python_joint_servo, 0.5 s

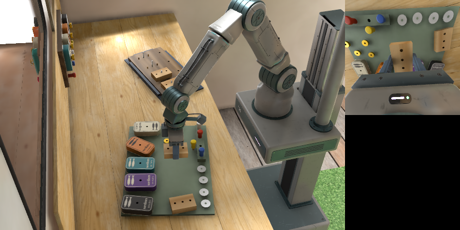R joints -20 26 4 105 -3 49 36, 524 193 118, 0 0 -100, 18 98 0, 51. Torso joints 489. Base. Camera 767 1180 1174, -17 -73 -66, -97 24 -1
arm.servo_j([-0.351, 0.457, 0.069, 1.825, -0.052, 0.852, 0.627])
arm.gripper.move(0.051)
torso.move(0.489)
base.move(0.000, 0.000, 0.000)

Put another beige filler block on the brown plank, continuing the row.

arm.servo_j([-0.101, 0.350, 0.057, 1.992, -0.034, 0.792, 0.269])
arm.gripper.move(0.048)
